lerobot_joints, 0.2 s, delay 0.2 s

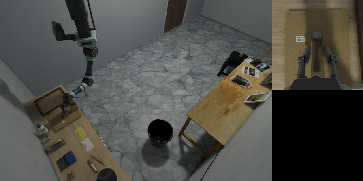R joints -54 24 86 -12 -83 22, 381 439 847, 43 24 -87, 51 -86 1, 47. Torso joints 245. Base. Camera -242 1351 2248, -11 -61 -79, -98 18 -1
{"j1.pos": -53.8, "j2.pos": 24.2, "j3.pos": 86.0, "j4.pos": -12.0, "j5.pos": -83.3, "j6.pos": 21.8, "grip.pos": 49, "t1.pos": 245.5, "forward.pos": 0.0, "left.pos": 0.0, "turn_left.pos": 0.0}

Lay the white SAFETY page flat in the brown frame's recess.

{"j1.pos": -55.4, "j2.pos": 22.8, "j3.pos": 92.0, "j4.pos": -17.7, "j5.pos": -86.9, "j6.pos": 8.8, "grip.pos": 49, "t1.pos": 245.5, "forward.pos": 0.0, "left.pos": 0.0, "turn_left.pos": 0.0}
